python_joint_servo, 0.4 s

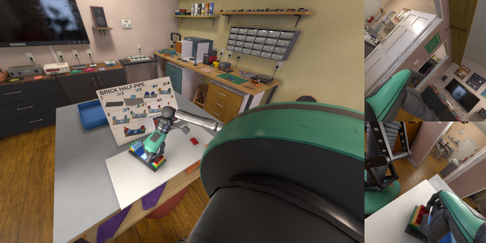R joints 9 57 -12 101 95 -82 -78, 376 -283 53, 1 3 -100, -3 100 3, 2, tips 18 35 102, 19 61 103, 7 44 70, -10 40 62, -21 40 56. L joints -24 12 80 143 95 -53 50, 279 451 425, 84 -54 -2, -53 -82 -22, 96, tips 15 12 123, 21 -106 124, 4 -106 125, -13 -107 122, -28 -104 102. Torso joints 325. Base. Head -51 36. Camera 74 -65 554, 48 -63 -62, -78 -63 4
right.servo_j([0.161, 0.996, -0.215, 1.769, 1.655, -1.435, -1.360])
right.gripper.move(0.002)
right.move_thumb(0.018, 0.035, 0.102)
right.move_index(0.019, 0.061, 0.103)
right.move_middle(0.007, 0.044, 0.070)
right.move_ring(-0.010, 0.040, 0.062)
right.move_little(-0.021, 0.040, 0.056)
left.servo_j([-0.410, 0.202, 1.403, 2.500, 1.656, -0.924, 0.872])
left.gripper.move(0.096)
left.move_thumb(0.015, 0.012, 0.123)
left.move_index(0.021, -0.106, 0.124)
left.move_middle(0.004, -0.106, 0.125)
left.move_ring(-0.013, -0.107, 0.122)
left.move_little(-0.028, -0.104, 0.102)
torso.move(0.325)
base.move(0.000, 0.000, 0.000)
head.move(-0.891, 0.634)

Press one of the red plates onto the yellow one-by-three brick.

right.servo_j([0.179, 1.007, -0.228, 1.787, 1.632, -1.451, -1.328])
right.gripper.move(0.005)
right.move_thumb(0.017, 0.033, 0.106)
right.move_index(0.018, 0.061, 0.107)
right.move_middle(0.007, 0.044, 0.067)
right.move_ring(-0.010, 0.041, 0.060)
right.move_little(-0.021, 0.040, 0.053)
left.servo_j([-0.411, 0.204, 1.404, 2.502, 1.655, -0.924, 0.876])
